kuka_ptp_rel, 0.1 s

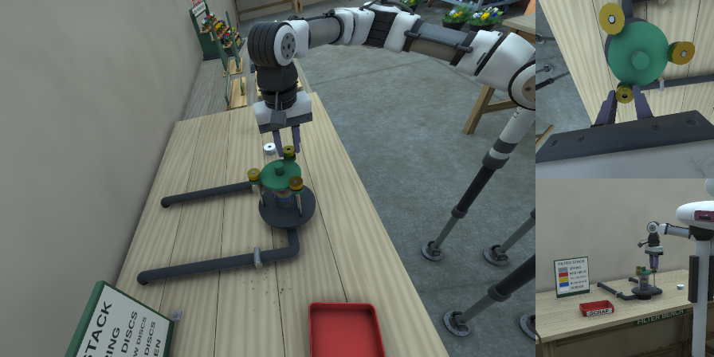R joints 38 102 -78 94 103 -101 -49, 751 93 183, 0 0 -100, 96 29 0, 28. Torso joints 568. Base. Camera 673 526 534, 23 -68 -70, -97 -14 -19

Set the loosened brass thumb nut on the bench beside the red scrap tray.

PTP_REL {A1 0.04, A2 1.27, A3 -1.19, A4 -0.20, A5 1.06, A6 0.94, A7 -11.59}
GRIP(0.0)
